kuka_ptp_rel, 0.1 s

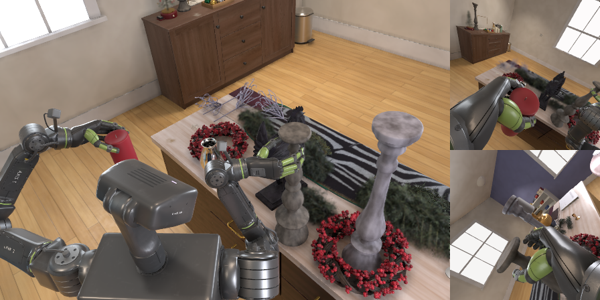R joints 42 2 -28 127 87 108 -74, 405 -304 447, 76 -65 8, -65 -76 -1, 63, tips 15 8 124, 21 86 125, 4 86 125, -12 87 121, -27 88 109. L joints 82 73 -38 116 -68 68 -113, 400 194 481, -4 -82 -57, -100 5 0, 63, tips 15 -15 125, 20 -92 125, 4 -94 125, -13 -94 121, -27 -89 109. Torso joints 424. Camera -369 -259 1110, 75 13 -65, 9 -99 -10

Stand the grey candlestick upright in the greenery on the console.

R: PTP_REL {A1 0.09, A2 0.63, A3 1.32, A4 -1.06, A5 1.61, A6 -0.76, A7 1.29}
R: GRIP(61.2)
L: PTP_REL {A1 -0.02, A2 0.05, A3 0.02, A4 0.01, A5 0.05, A6 -0.01, A7 -0.04}
L: GRIP(48.2)
